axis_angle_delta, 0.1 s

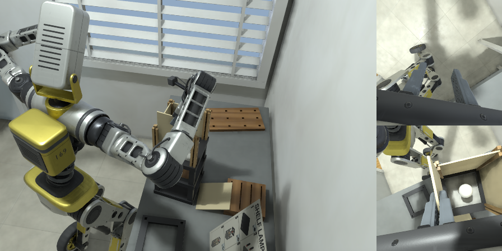R 221 -343 463, -10 42 -90, 97 24 0, 4. L 299 300 355, -1 0 -100, 86 -50 -1, 46. Base. Camera -444 -797 1245, 61 36 -70, 55 -83 5

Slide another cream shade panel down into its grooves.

right position: -0.1 0.0 -3.4; rotation: -0.82 -0.58 0.01 0.2; gripper: 1.9
left position: 0.0 0.0 0.0
